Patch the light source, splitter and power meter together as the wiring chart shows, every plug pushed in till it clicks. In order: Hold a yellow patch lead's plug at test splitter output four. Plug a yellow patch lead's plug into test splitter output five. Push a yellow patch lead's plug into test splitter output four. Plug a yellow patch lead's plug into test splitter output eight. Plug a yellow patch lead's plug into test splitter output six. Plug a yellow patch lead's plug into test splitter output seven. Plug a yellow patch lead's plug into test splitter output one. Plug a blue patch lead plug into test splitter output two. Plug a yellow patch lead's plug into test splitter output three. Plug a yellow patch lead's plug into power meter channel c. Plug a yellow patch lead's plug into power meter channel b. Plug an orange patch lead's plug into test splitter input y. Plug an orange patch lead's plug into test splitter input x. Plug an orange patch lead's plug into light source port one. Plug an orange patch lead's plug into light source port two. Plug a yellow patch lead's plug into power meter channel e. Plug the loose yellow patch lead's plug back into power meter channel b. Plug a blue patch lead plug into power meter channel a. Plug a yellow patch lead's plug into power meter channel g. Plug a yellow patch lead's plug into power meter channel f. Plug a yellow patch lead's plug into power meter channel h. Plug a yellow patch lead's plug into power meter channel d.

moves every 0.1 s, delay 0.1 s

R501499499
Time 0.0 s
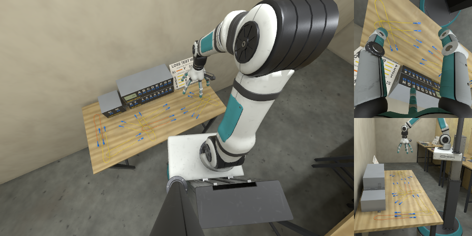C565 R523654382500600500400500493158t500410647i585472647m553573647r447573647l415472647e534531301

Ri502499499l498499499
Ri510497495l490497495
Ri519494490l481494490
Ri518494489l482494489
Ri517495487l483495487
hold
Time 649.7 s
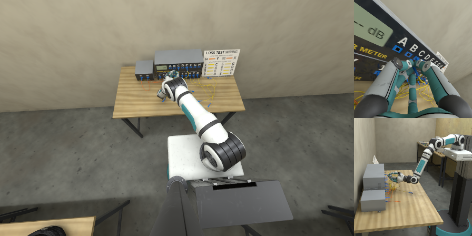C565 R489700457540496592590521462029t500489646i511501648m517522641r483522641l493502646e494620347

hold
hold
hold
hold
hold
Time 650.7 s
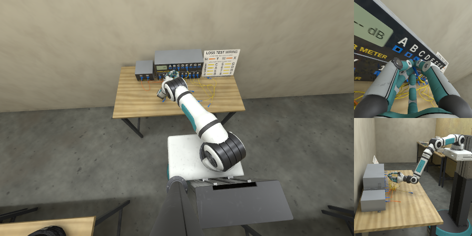C565 R489700458539496592590520462029t500489646i511501648m517522641r483522641l493502646e495621347

R502499510500501497500
R502498508
R501498505
R501499504
R501499504
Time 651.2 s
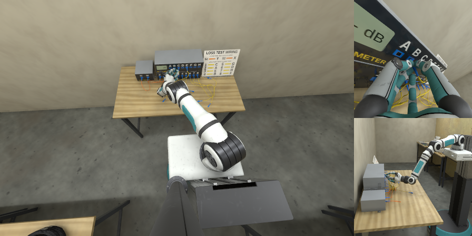C565 R489700463541495591590517460029t500489646i511501648m517522641r482522641l493502646e496626347

hold
R501498501
hold
hold
R502498501498492499500
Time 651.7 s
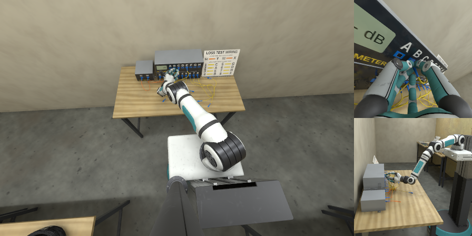C565 R489701464541495591590517461028t500490646i511502648m517522641r482522641l493502646e496627347

R503497502495485499500
R505496502494482499500
R504497502494483499500t500492501
R503498502496489499500t500489501
Rt500490500
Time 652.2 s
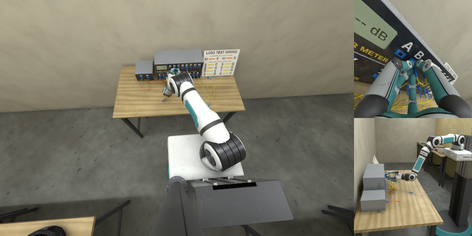C565 R489700465519502598597513481028t500489645i511502647m517522641r482522641l492503646e501614351

Rt500495501
Rt500501501l507497497
Rt500503501
hold
hold
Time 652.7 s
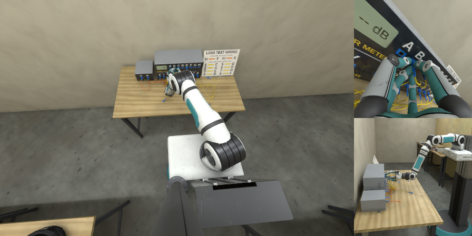C565 R489700465515503599598512484034t500482647i510502647m517522641r482522641l492502646e503613352

hold
hold
hold
hold
hold
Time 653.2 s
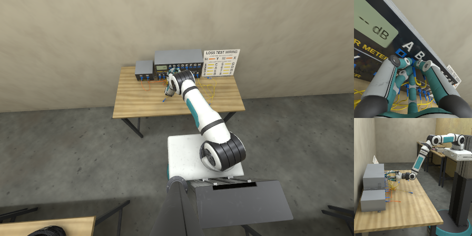C565 R489700465515503599598512484033t500483647i510502647m517522641r482522641l492502646e503613352

hold
hold
Rt500505500m497497501r504497501
Rt500509500m496495501r505496501
Rm496495501r505496501
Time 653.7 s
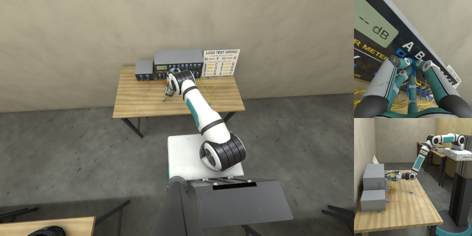C565 R489700465515503599598512484031t500484647i510502647m516522642r483521641l492502646e503613352

Rm496495501r504495501
R500498502t500505498m496495501r504495501
Rt500507496m496495500r504495500
Rt500509495m496495500r504495500
hold
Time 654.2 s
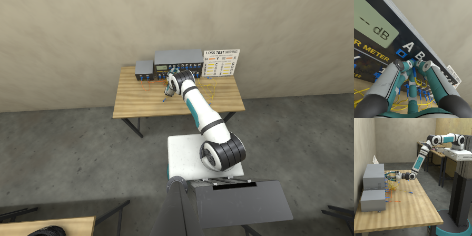C565 R489700465515503599598512484015t500490648i511502648m511515644r489515643l492502646e503613352

hold
R501498503
R501498505t500501500m497494500r504495500
R501498506
R502498507
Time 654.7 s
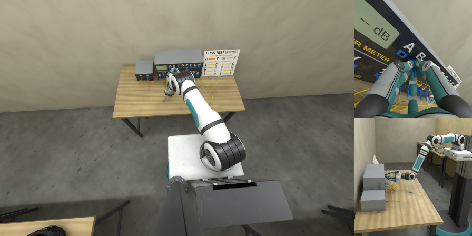C565 R489700465515503599598512485011t500492647i511500648m508513645r490514645l492501647e503613352

Rt500503498m497494500r504495500l507499497
Rt500505496i491500496m498494499r503495499l507500497
R501498504t500506495m499493499r503494499
Rt500506495m500492499r503494499l507501496
hold
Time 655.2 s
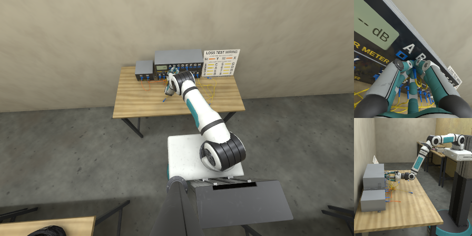C565 R489700466515503599598512485008t500491646i511499648m507511648r492512648l492499647e503614352

R501498502
R501499501t500501501m497495497
R501499500t500502502m497493496
Rt500506500
Rt500507499
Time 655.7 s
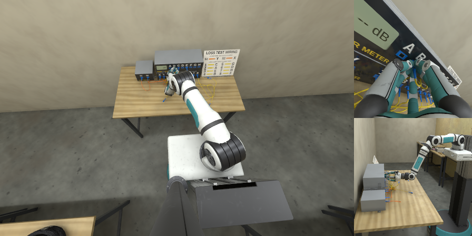C565 R489700466515503599598512485008t500490648i511499648m507511649r493511649l492499647e503614352

Rt500508497
R501499501t500508496
Rt500493500i503499500m500499499r495505501l494498501
Ri505498500m502501499
Rt500492500i506497501m503502500l494498501
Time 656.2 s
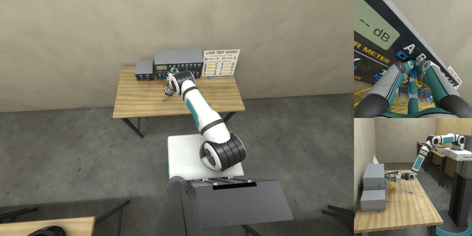C565 R489700466515503599598513485009t500491648i512499648m507512649r492512649l491499647e503614352

Rt500492499m504502500r496505500l497499500
Rt500489501i503498502m502501501l500500499
Rt500487503i500499502m499500500r498503499l502501500
Rt500489506i496500500r500500498
Rt500499504i494501499m498499500r501499498
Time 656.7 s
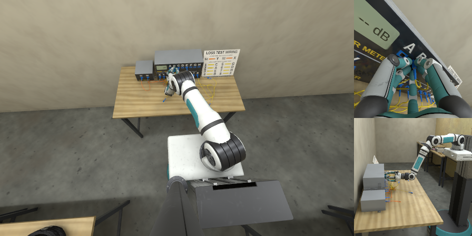C565 R489701466515503599598512485023t500482646i515498649m510514650r487518649l487498647e503614352

Rt500508501i496501499
Rt500508500i499501499
Rt500507500
Rt500500502i502500499m499498500
Rt500493503i503500500m498497500
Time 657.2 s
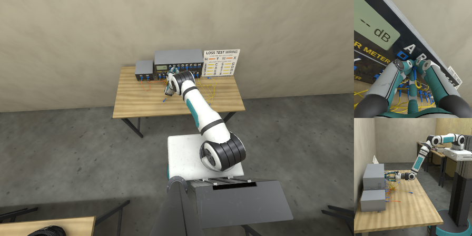C565 R489701466515503599598512485015t500490648i512499648m509514650r488516647l488499648e503614352

R503498499t500488502i502499500m498496499
R503498497t500491500i500499501m498496498
R503498495t500491500m499498498
R504498493t500491499m501501499
R504498493t500499500m502503500
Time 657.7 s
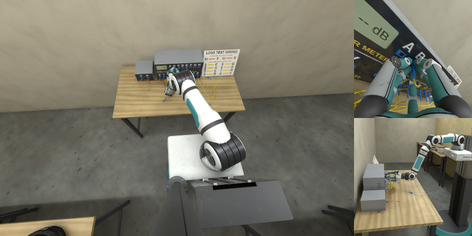C565 R489700465515503599598513485018t500482649i514498649m507511649r488516647l488498648e503613351

Rt500503500i500499499m504504500l500499499
R501499498t500505499i502498499m504505500l499498499
Rt500504499
Ri501499499m501501499
Ri497500499m501500499l503500500
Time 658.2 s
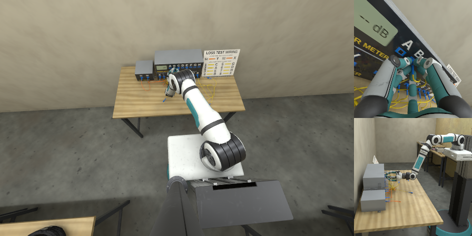C565 R490700463515503599598513485022t500483647i515496648m511516648r488516647l487497647e503612351

Ri487503493m501500499l512503493
Rt500500499l513504493
Ri488504492l513504492
Ri487503492l513503492
Rl512502492
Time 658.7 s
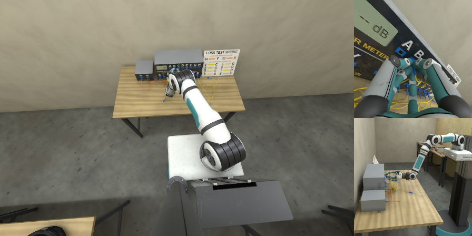C565 R490700463515503599598513485022t500484647i510498645m512516647r488516647l492499644e503612351

Rl512501492
hold
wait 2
R500499501
R499499503
hold
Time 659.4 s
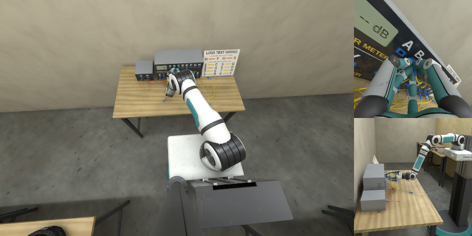C565 R490700464515503599598513485022t500484646i510499645m512516647r488516647l493500644e503612352

hold
hold
Rt500508500m496495500r504495500
hold
Rm496495500r504495500
